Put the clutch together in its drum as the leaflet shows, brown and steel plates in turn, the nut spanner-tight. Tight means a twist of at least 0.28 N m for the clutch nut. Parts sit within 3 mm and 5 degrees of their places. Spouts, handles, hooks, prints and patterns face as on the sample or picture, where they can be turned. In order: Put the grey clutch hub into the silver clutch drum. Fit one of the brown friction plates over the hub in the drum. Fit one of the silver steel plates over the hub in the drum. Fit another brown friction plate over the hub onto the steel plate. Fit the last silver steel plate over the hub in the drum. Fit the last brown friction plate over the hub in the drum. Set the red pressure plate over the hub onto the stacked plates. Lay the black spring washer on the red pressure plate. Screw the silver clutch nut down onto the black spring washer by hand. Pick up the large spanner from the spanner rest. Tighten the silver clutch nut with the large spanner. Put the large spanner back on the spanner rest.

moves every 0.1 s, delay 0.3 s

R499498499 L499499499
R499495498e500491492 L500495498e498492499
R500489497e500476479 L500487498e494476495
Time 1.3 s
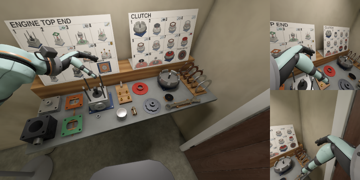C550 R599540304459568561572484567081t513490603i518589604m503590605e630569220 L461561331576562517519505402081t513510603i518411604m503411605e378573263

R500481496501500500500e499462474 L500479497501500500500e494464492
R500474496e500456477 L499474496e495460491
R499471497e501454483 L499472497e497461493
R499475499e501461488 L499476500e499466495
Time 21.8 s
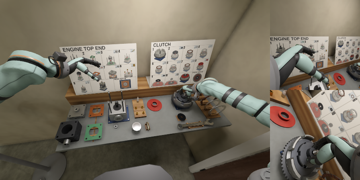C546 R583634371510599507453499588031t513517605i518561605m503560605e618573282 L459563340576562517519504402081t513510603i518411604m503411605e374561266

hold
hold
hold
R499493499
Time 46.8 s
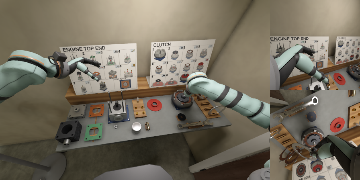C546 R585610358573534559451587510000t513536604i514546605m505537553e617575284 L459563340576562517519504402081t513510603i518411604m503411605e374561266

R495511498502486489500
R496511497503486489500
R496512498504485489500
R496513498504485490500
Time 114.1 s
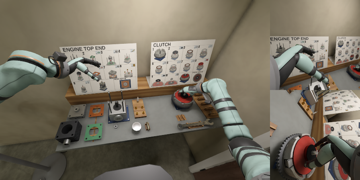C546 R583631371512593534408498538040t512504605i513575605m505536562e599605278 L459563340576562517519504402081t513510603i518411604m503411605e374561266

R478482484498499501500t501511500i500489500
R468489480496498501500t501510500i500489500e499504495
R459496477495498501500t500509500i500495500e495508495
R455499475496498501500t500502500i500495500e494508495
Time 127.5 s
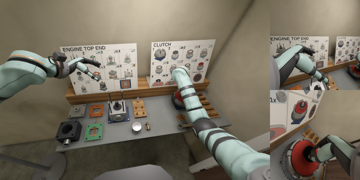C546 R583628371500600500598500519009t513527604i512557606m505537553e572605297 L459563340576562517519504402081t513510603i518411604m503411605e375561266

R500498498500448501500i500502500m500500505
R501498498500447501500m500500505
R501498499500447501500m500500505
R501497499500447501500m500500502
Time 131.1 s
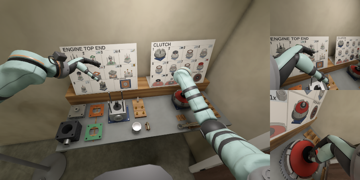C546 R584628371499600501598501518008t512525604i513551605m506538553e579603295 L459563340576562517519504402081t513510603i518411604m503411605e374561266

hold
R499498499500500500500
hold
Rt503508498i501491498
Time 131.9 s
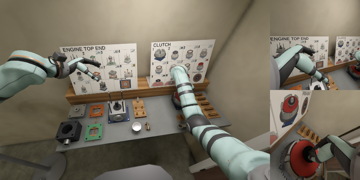C546 R583628370500600500599500489008t513525604i513553606m506538553e565603300 L459563340576562517519504402081t513510603i518411604m503411605e374561266

R501498499500464500500t500497500i500501499
R501499499500455500500t500495500i500505499m500500502
R501499499500450501500i500505499m500499505e561491475
R500499499500448501500i500504500
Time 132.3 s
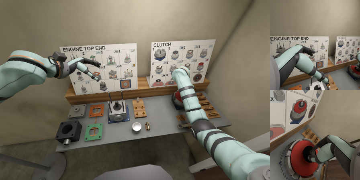C546 R583628370500600500598500518011t513523604i513555606m506538553e570605296 L459563340576562517519504402081t513510603i518411604m503411605e375561266

R500499498500447501500i500501500m500500505
R500498499499447501500m500500505
R501498499500447501500
R501498499500447502500m500499503
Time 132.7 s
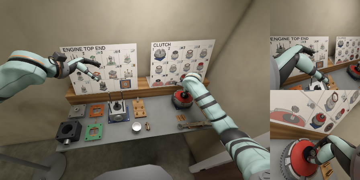C546 R583629371501600500558500581017t513519604i513560605m506537557e594603286 L459563340576562517519504402081t513510603i518411604m503411605e374561266

R501497500500447501500
R501497500500447501500e502489510
R501497501500448501500
R500498500500448502500
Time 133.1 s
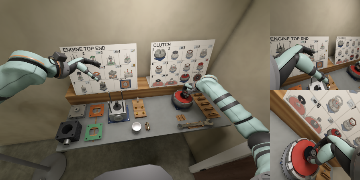C546 R583629370501600499490501600017t513519604i513560605m506537561e610594279 L459563340576562517519504402081t513510603i518411604m503411605e374561266

R500497500500449501500
R499497499501452500500
R499497499501460500500
R498497499500469500500t500502500i499499500
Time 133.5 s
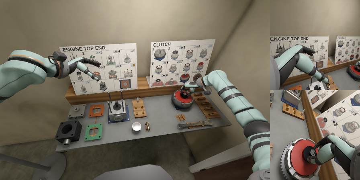C546 R583629371500600499416501554017t513519604i513560605m506536562e608589286 L459563340576562517519504402081t513510603i518411604m503411605e374561266

R499497498500484500500t500505500i499497500
hold
R500498498500502499500t500504500i500496500
R500498499500505499500t500504500i500496500
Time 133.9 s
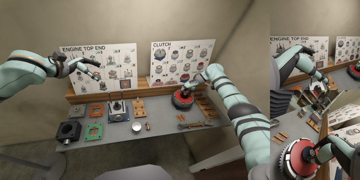C546 R583628371499600500400499502016t513520604i513559605m506536562e597582300 L459563340576562517519504402081t513510603i518411604m503411605e374561266

R500498499500514500500i500496500
R500499499499525500500t500499500i500496500
R499499499500536500500t500498500i500496500
R500499498501545500500t501503499i501499499e523517464
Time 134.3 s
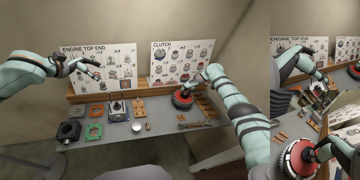C546 R583628371500600500400500508010t513524605i513555605m506536562e597582301 L459563340576562517519504402081t513510603i518411604m503411605e374561266

R500498498501549500500t501509498i501495498m500500499
R500498498500552500500t502514497i502492497m500500497
R500499499500553500500i501491498e510506480
R499499499501552500500m500500497
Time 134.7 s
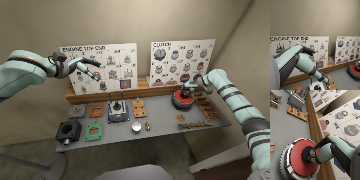C546 R583628371501600500422501562010t512523604i513554605m506536562e607588288 L459563340576562517519504402081t513510603i518411604m503411605e374561266

R499499499501552500500t502509497m500500497
R499499500501553500500i501491497e482517507
R500499500501554500500m500500497
R500498499500554500500
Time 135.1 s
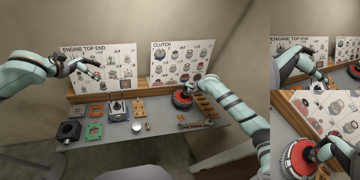C546 R583628371501600499489501599006t512526604i513553605m506536559e612590279 L459563341576562517519504402081t513510603i518411604m503411605e374561267

R500498499500553499500
R500498499499552499500t503511497m500500498
R499498499499551499500
R499498499499548499500
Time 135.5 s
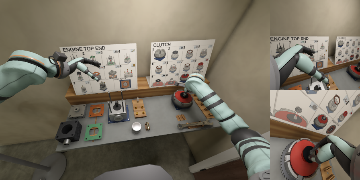C546 R583628371499600500565501576007t512525604i513552605m506536556e601598284 L459563341576562517519504402081t513510603i518411604m503411605e374561266

R499498499499540499500i501493498m500501499
R499499498499530499500e454493520
R499499498499517499500
hold
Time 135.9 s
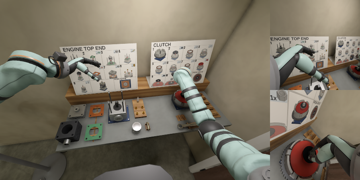C546 R584628371499600501599501511007t512525604i513552604m506536554e577604295 L459563340576562517519504402081t513510603i518411604m503411605e375561266

hold
R500499499499500500500
hold
hold
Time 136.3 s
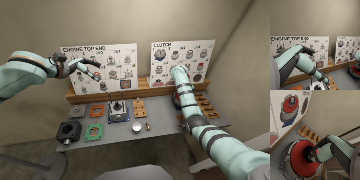C546 R583629370500600501599500489007t513526604i513553605m506537553e565603300 L459563340576562517519504402081t513510603i518411604m503411605e375561266

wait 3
R501499499
hold
hold
R501499499500499500500t501505499i500496499
R501499499500495500500t500499500i500499500
R501499499500485500500i500501500e509508492
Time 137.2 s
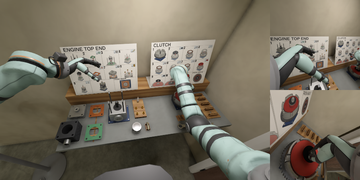C546 R583629371500600500599500489007t513526604i513553605m506537553e565603300 L459563340576562517519504402081t513510603i518411604m503411605e375561266

R501499499500475500500t500499500i500502500
R501498499501464500500t500498500i500502500
R501498499500456501500t500498500i500503500e554502476
R501499499500450501500t500497500i500503500
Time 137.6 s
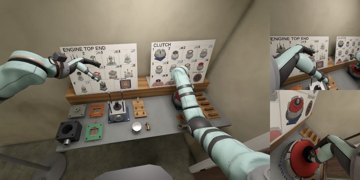C546 R584629371500600500600500500009t513524604i513554605m506537553e567604298 L459563340576562517519504402081t513510603i518411604m503411605e375561266

R501499499500448501500i500502500
R500499498500447501500
R500498499500446501500t500499500i500501500m500499504
R500498499500446501500t500499500m500500505
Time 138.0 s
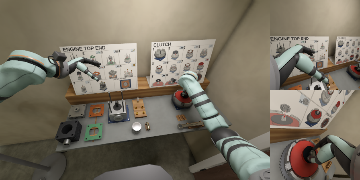C546 R583628371501600500573499568014t513521604i513557605m506537553e588605288 L459563340576562517519504402081t513510603i518411604m503411605e374561266

R500498499500447501500i500501500m500500505
R500497500500447502500t500499500i500501500m500500505
R501497500500447502500e502488510
R501498500500448501500
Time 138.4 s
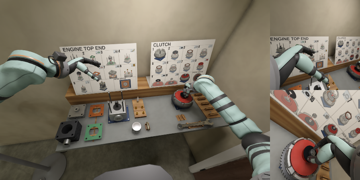C546 R583629371501600499501501600015t513520604i513558605m506537557e607597279 L459563340576562517519504402081t513510603i518411604m503411605e374561266

R500498500500448501500
R499497499500449501500m499500501
R499497499501452500500
R499497499501460500500
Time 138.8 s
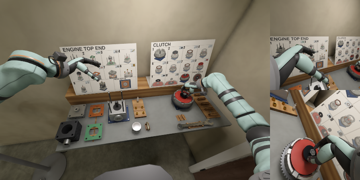C546 R583629371501600499429501570016t513519604i513559605m506537561e609591283 L459563340576562517519504402081t513510603i518411604m503411605e374561266

R498497499500469500500t500502500i500498500m500500501
R499498498500484499500t500505500i500496500
hold
R500498498500501499500t500504500i500496500
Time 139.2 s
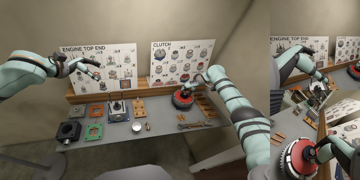C546 R583629371499600500401499510016t513519604i513559605m505536562e599584298 L459563340576562517519504402081t513510603i518411604m503411605e374561266

R500498499500505500500t500504500i500496500
R500498499500514500500i500496500
R500498499500525500500t500504500i500501500
R500499499500537500500t500503499i500497499
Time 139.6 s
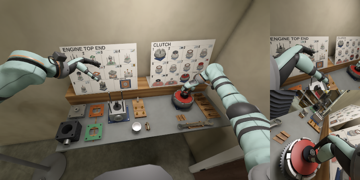C546 R583629371500600500400500502010t513524604i513556605m505536562e596581301 L459563340576562517519504402081t513510603i518411604m503411605e374561266

R500499498500545500500t501506498i501493498m500500498e522518465
R500498498500549500500t502509497i502488497m500500497
R500498498501552500500i502489497
R499498498501553500500t503509498m500500497e510507478
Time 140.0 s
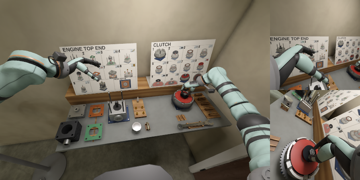C546 R583629371501600499411501546008t512525605i513555605m505536562e604586292 L459563340576562517519504402081t513510603i518411604m503411605e374561266

R498498498501552501500m500500497
R498498498501553501500t504509497
R498498499501553500500i501491497m500500497e481517508
R497498500501553499500
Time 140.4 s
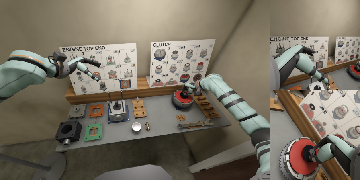C546 R584629371501600499470501595006t511527604i514553605m505537559e611591280 L459563340576563517519504402081t513510603i518411604m503411605e374561266

R497498500500554499500
R498498500500554499500t506510498i501493498m500500498
R498498501500553499500
R498497501500551499500
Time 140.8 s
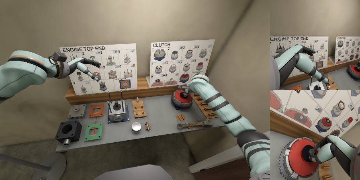C546 R584629371499600500539500592006t510526604i513552605m505537556e604597282 L459563341576563517519504402081t513510603i518411604m503411605e374561267

R498498501500548499500t507512497i500495499m500501498
R498498501499541499500
R498498501499531498500e455492521
R498499501499517498500t509512497
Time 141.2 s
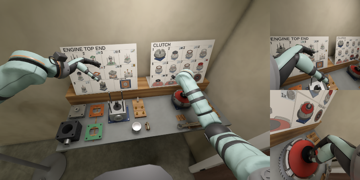C546 R584629371499600501596501527007t509524604i514550604m505537554e582605293 L459563341576562517519504402081t513510603i518411604m503411605e374562267

hold
hold
R501499501500500500500
Rt507508498i501494498
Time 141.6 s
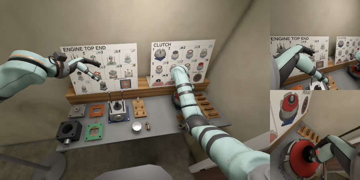C546 R584629370500600500599500490007t509526604i513552605m505538553e565603300 L459563341576562517519504402081t513510603i518411604m503411605e375561267

R501499502500499500500t502503499i500498499
R501499502500495500500t500499500i500501500e500501499
R501498501499485500500t500499500i500501500e507506493
R501498501499474500500t501499500i500502500
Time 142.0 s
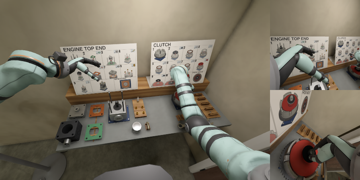C546 R584629371500600500599500489007t510526604i513553605m505538553e564603301 L459563341576562517519504402081t513510603i518411604m503411605e375561267

R501499499500464500500t501498500i500502500
R501498498500455501500t502495500i500505500m500500501
R501498498500450501500t503496500m500499505e560495474
R500499498500447501500m500498506
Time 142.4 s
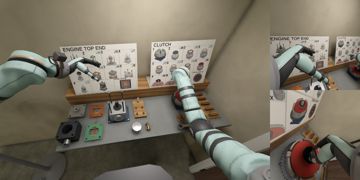C546 R584629371501600500599499511011t509523604i513554605m505538553e569606296 L459563340576562517519504402081t513510603i518411604m503411605e375561266

R500500498499446500500m500499506
R500499499499446500500t501500500m500500505
R500498500500446501500m500501504
R500498500500446502500m500500502
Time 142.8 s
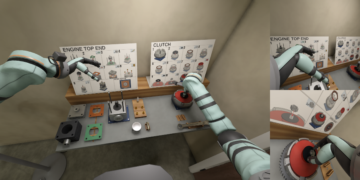C546 R583629371500600500566499575017t512519604i513559605m505536556e593605285 L459563340576562517519504402081t513510603i518411604m503411605e374561266

R500498499500447501500m500500502
R501498499500447501500m500500501e503488510
R501498500500447501500
R500498500500447501500
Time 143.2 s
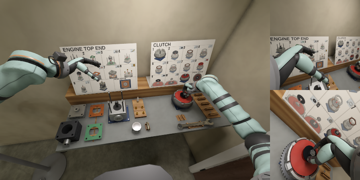C546 R583629371501600499481501598017t513519604i513560605m505536562e608596279 L459563340576562517519504402081t513510603i518411604m503411605e374561266

R499498500500449501500
R499498499500452500500
R498498498500459500500
R499498498500469500500t500503500i500498500
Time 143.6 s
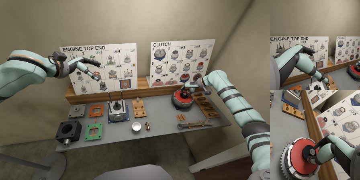C546 R584629371500600500416500554017t513519604i513560605m505536562e607590286 L459563340576562517519504402081t513510603i518411604m503411605e374561266

R499498499500484500500t500505500i500496500
R499498499500497499500i500495500
R500498498500502499500t500504500i500495500
R501498498500504500500t500504500i500495500
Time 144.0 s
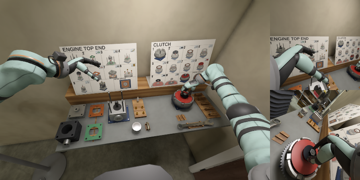C546 R583629371499600500400499504016t513519604i513559605m505536562e597582301 L459563340576562517519504402081t513510603i518411604m503411605e374561266

R500498498500514500500t500504500i500500499
R500499499500526499500t500501499i500497499
R500499499500537500500t501505498i501493498m500500499
R500498498501544500500t502509497i502489497m500500497e521519464
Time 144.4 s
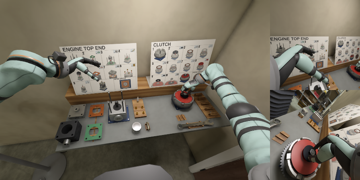C546 R583628371500600500400500507010t513524605i513555606m505536562e596582301 L459563340576562517519504402081t513510603i518411604m503411605e374561266

R500498498501549500500t502510497
R500499499501553500500t501509498m500500497
R500499499501553500500m500500497e510508479
R499498499501553501500
